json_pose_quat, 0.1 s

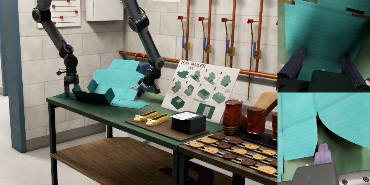R 412 -67 826, 8 67 -74, 90 27 34, 0. L 137 262 815, 0 0 -100, -95 -30 0, 82. Base. Camera -1323 -1802 1405, 69 69 -23, 71 -71 1
{"right": {"position": [0.412, -0.067, 0.826], "rotation": [0.159, -0.511, -0.779, -0.325], "gripper": 0.000}, "left": {"position": [0.137, 0.262, 0.815], "rotation": [0.001, -0.807, 0.590, 0.001], "gripper": 0.082}, "base": [0.000, 0.000, 0.000]}

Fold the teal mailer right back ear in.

{"right": {"position": [0.393, -0.072, 0.821], "rotation": [0.160, -0.512, -0.780, -0.324]}, "left": {"position": [0.132, 0.260, 0.805], "gripper": 0.083}}
